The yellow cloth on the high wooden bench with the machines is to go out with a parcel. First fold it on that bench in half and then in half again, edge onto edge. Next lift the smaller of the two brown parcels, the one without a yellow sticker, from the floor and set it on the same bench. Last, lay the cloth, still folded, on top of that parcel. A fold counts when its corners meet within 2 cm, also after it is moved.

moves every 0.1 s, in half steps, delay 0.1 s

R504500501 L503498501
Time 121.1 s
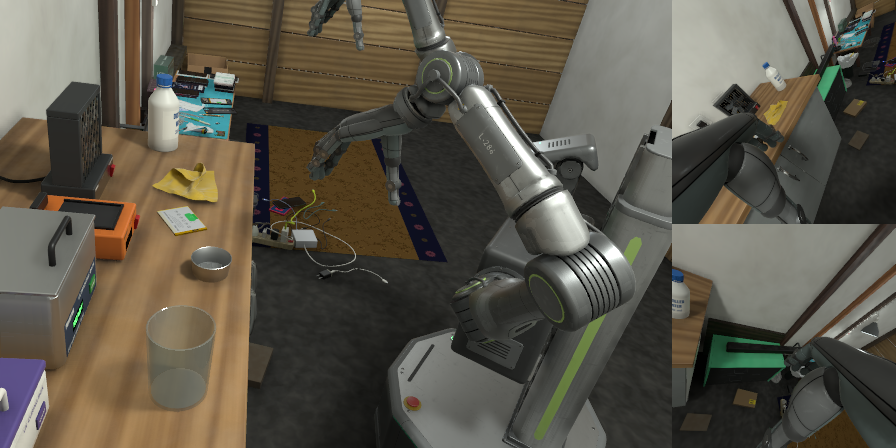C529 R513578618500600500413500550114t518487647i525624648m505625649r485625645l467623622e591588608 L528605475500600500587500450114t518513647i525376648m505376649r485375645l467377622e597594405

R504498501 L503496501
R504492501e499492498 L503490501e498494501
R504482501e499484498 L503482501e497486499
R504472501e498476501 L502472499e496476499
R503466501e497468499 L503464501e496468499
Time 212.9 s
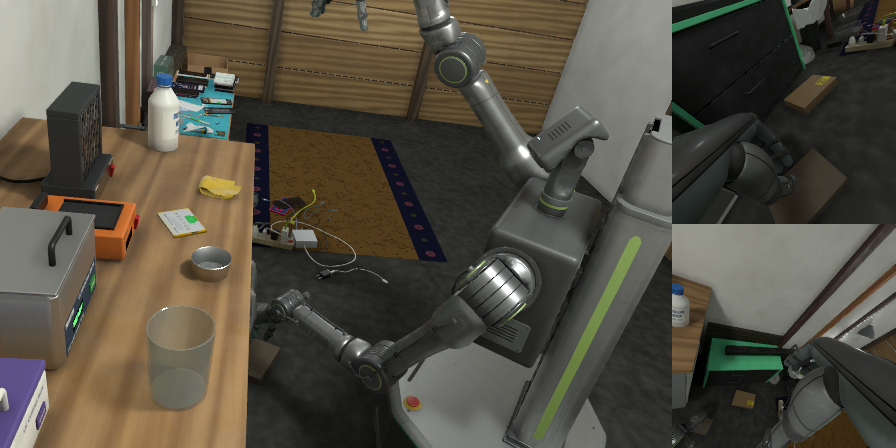C529 R513566618500600500413500550114t518487647i525624648m505625649r485625645l467623622e591576608 L494808601508599513583500444012t518460648i525430650m505430649r485429645l468429630e573750521

Lt500494500i500506500m500505500r500505500l500505500
Lt500500499i500499500m500498500r500499500l500497500
L500500500t500506500i500493500m500493500r500494500l500494499
L500504500500498500500t500510500i500489500m500490500r500490500l500488500
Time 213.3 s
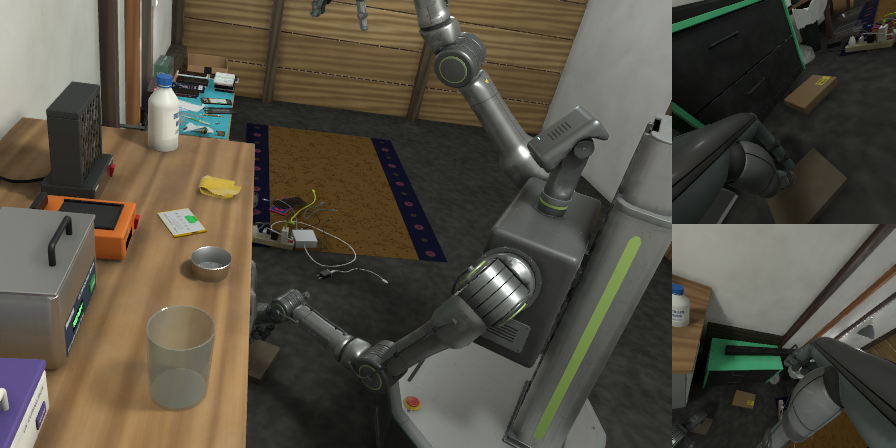C529 R513566618500600500413500550114t518487647i525624648m505625649r485625645l467623622e591576608 L494808601508599513583500444000t518454648i525436650m505435649r485434645l467434630e573750521

L500506498500496500500t500511500i500488500m500489500r500490500l501490500
L500508498t500511500i500489500m500489500r500489500l500489500
L500508498500496502500t500511500i500489500m500489500r500489500l500489500
L500508500498496502500t500511500i500489500m500489500r500489500l499487500
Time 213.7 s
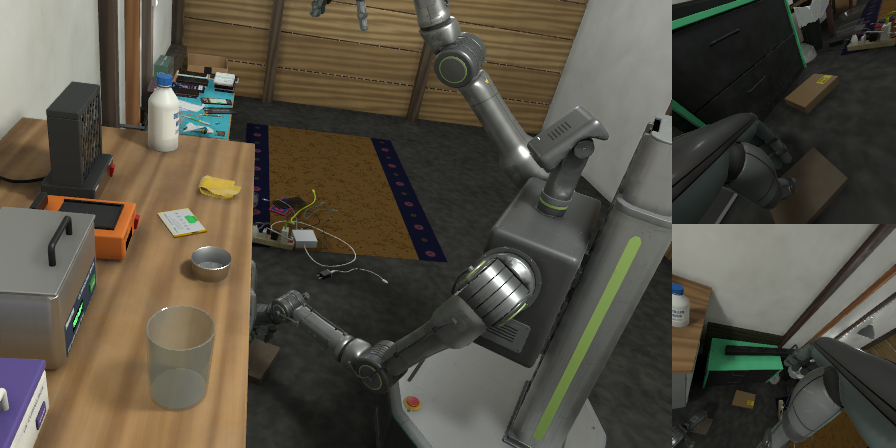C529 R513566618500600500413500550114t518487647i525624648m505625649r485625645l467623622e591576608 L493809600508599513583500445027t518466648i525422650m505421649r485421645l468421630e573750521

L500506500498494500500t500512500i500489500m500489500r500489500l500488500
L500506500500494500500t500512500i500489500m500489500r500489500l500488500
L500508498500494500500t500512500i500489500m500490500r500489500l501492500
L500510498500494500500t500511500i500489500m500490500r500490500l500491500
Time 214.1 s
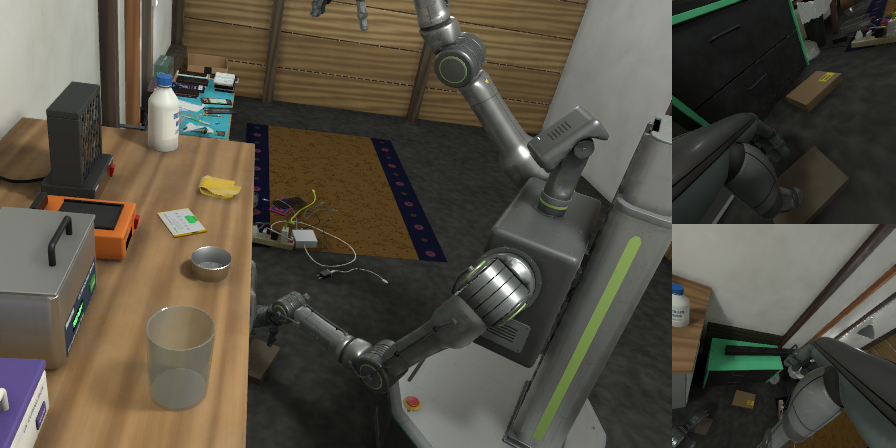C529 R513566618500600500413500550114t518487647i525624648m505625649r485625645l467623622e591576608 L493810600508599512585500447055t518481648i525408650m505407649r485407645l467405630e573750522

L500512498500494502500t500511500i500489500m500489500r500490500l500490499
L500512498500494502500t500511500i500489500m500489500r500489500l500490498
L500512498498494500500t500511500i500489500m500489500r500489500l500490497
L500512498498492500500t500511500i500490500m500489500r500489500l499491496
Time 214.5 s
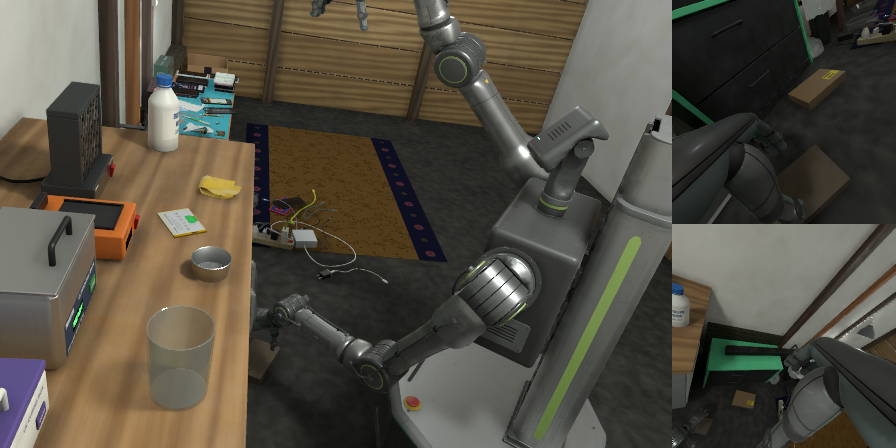C529 R513566618500600500413500550114t518487647i525624648m505625649r485625645l467623622e591576608 L493813600507599513587500450083t518495648i525393650m505393649r485393645l467391629e574750522

L500512500498492500500t500511500i500490500m500489500r500490500l499491496
L500514500500492502500t500510499m500489500r500490500l499492496
L500514498500494502500t500507499i500493499r500492499l499492496
L500512498500494500500
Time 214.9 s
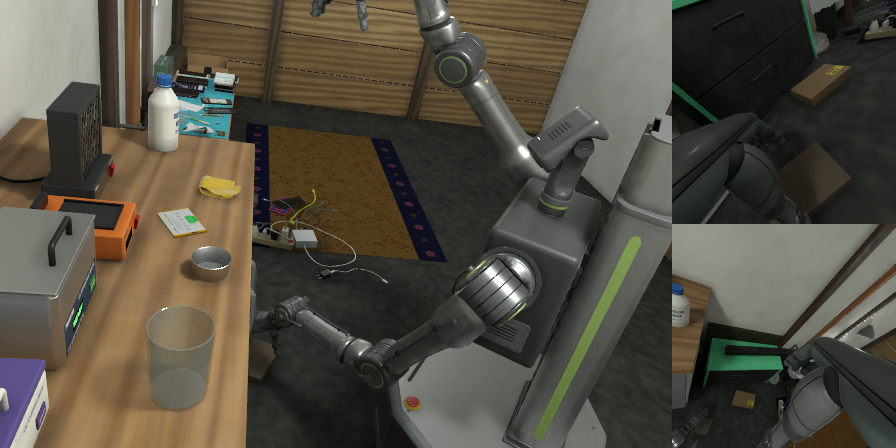C529 R513566618500600500413500550114t518487647i525624648m505625649r485625645l467623622e591576608 L493815600506599512589500454112t517509648i525380650m505379650r485379645l467382625e574750523

L500512498500494500500
L500510500500492500500
L500512500
L500512498498494502500
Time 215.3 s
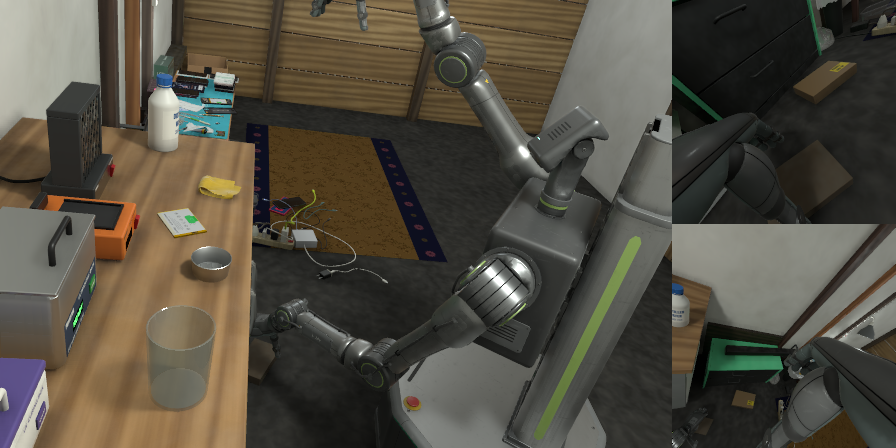C529 R513566618500600500413500550114t518487647i525624648m505625649r485625645l467623622e591576608 L493818600506599512591500458114t517512647i525377649m505376649r485374644l466377622e574750523

L500512498498494502500
L500512498498492500500
L500510498500492500500
L500510498500494500500
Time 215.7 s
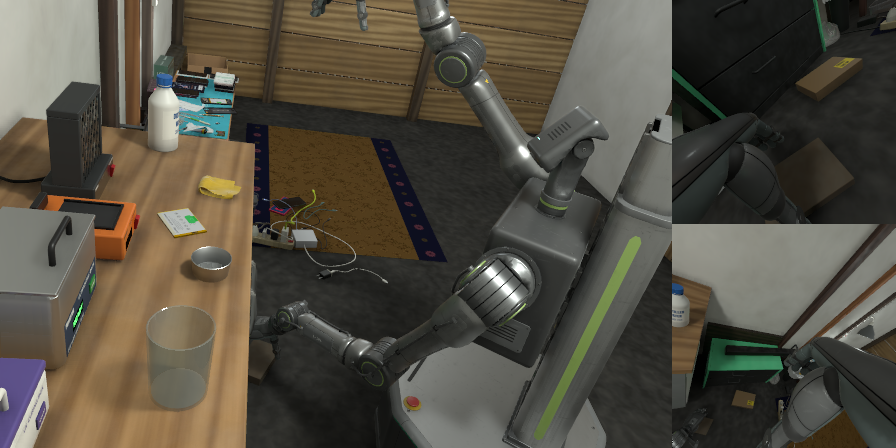C529 R513566618500600500413500550114t518487647i525624648m505625649r485625645l467623622e591576608 L493820599505599512592500461114t517513647i525377649m505376649r485374644l466377622e574750524

L500510498500496502500
L500508498500496500500
L500506500500496500500
L500504500500496500500
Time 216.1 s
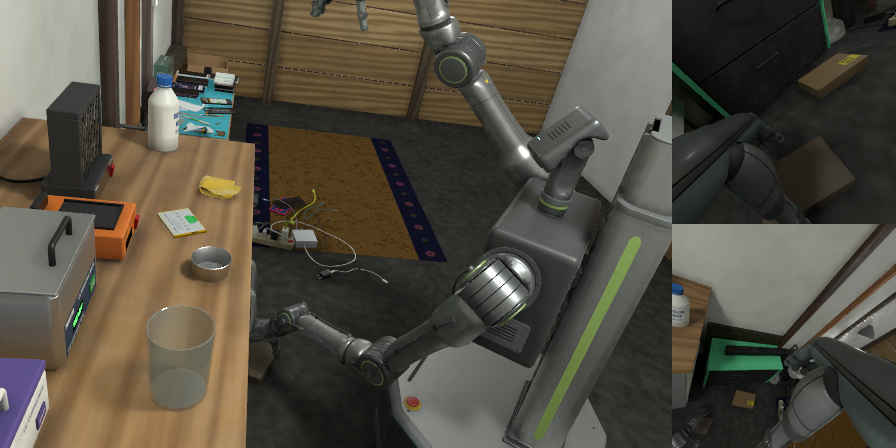C529 R513566618500600500413500550114t518487647i525624648m505625649r485625645l467623622e591576608 L493822599505599512593500464114t517513647i525377649m505376649r485374644l466377622e574749525

L500506500498496500500
L500506500498496502500
L500506500500496502500
L500504498500496502500
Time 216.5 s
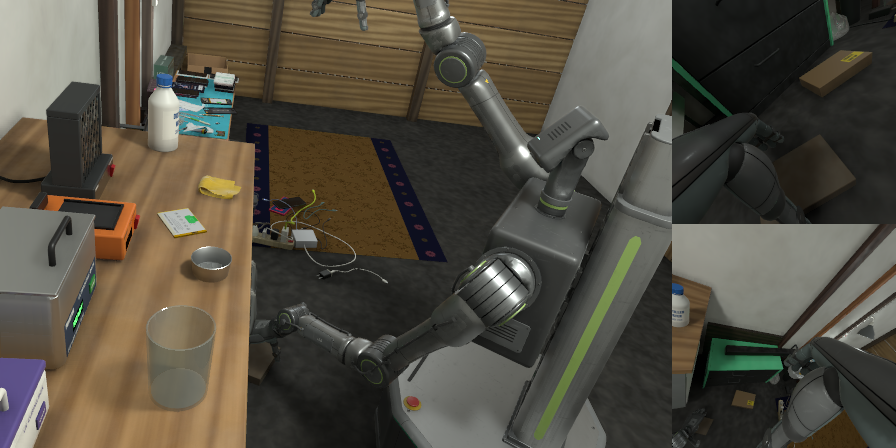C529 R513566618500600500413500550114t518487647i525624648m505625649r485625645l467623622e591576608 L493824599504599511594500467114t517513647i525377649m505376649r485374644l466377622e574749525

L500502498
hold
hold
hold
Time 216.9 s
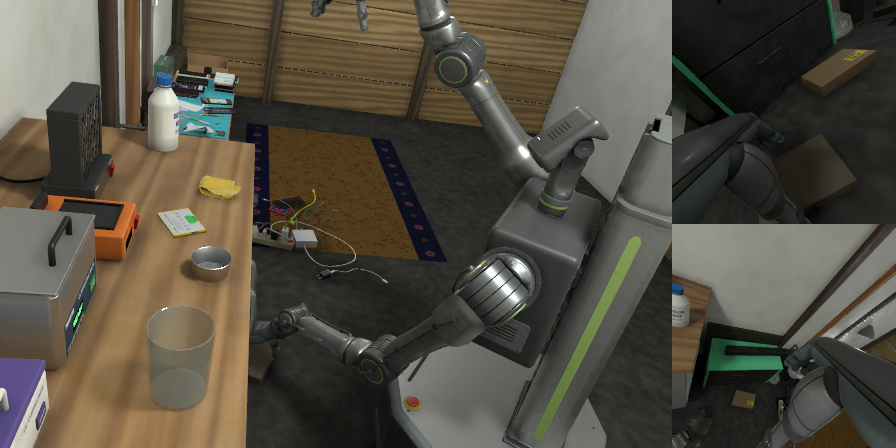C529 R513566618500600500413500550114t518487647i525624648m505625649r485625645l467623622e591576608 L493824599503599512595500468114t517513647i525377649m505376649r485374644l466377622e574749525

L500520500
L500540500500500498500
L500554498
L500550498
L500534498
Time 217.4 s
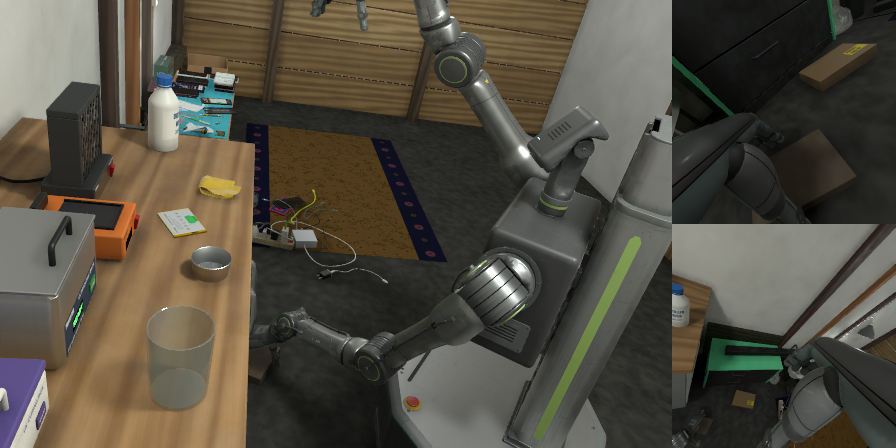C529 R513566618500600500413500550114t518487647i525624648m505625649r485625645l467623622e591576608 L492830599504599511595500468114t517513647i525377649m505376649r485374644l466377622e571747526

hold
hold
hold
hold
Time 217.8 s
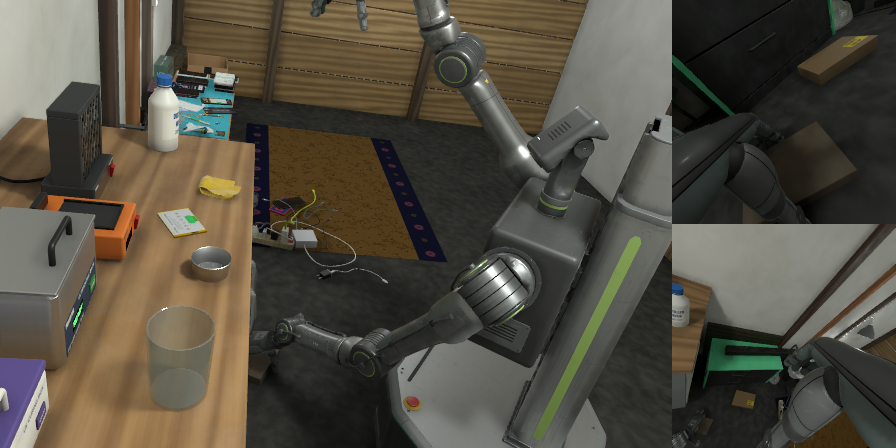C529 R513566618500600500413500550114t518487647i525624648m505625649r485625645l467623622e591576608 L492835599504599512595499468114t517513647i525377649m505376649r485374644l466377622e569746527

Lt500493501i500504501m500503500r500505500l501502501
Lt500491501i500505500m500505499r500506500l501504502
Li500504500m500504500r500506500
L502498500t500495500i500499499m500505500r500506500l500501501
Lt501500500i501492498m500506500r500506500
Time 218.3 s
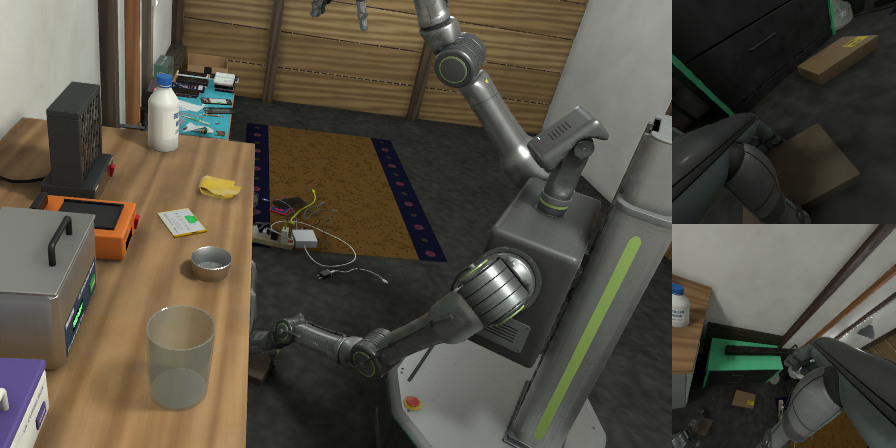C529 R513566618500600500413500550114t518487647i525624648m505625649r485625645l467623622e591576608 L492835599504599512595499468104t517505648i524386651m505380649r485381644l467380624e569746527

Lr500506500l500501501
Lt500501500m500505500r500506500l500504502
Li500498499m500505500r500506501l500504502
Lm500505500r500506501l500502501
